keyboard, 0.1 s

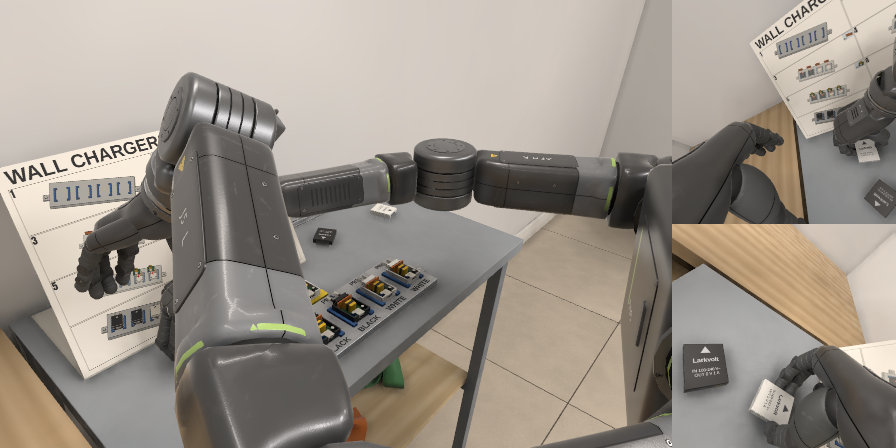R -180 508 547, 0 100 0, -77 0 -64, 36, tips 15 19 124, 23 70 125, 6 71 125, -10 40 65, -22 39 59. L -174 317 423, 0 100 0, 91 0 -42, 96, tips 15 12 123, 21 -106 124, 4 -106 125, -13 -107 122, -28 -104 102. Base. Camera 525, 1 48 88, 100 -3 0

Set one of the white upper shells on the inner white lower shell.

R> x16 ring 0 0 -1
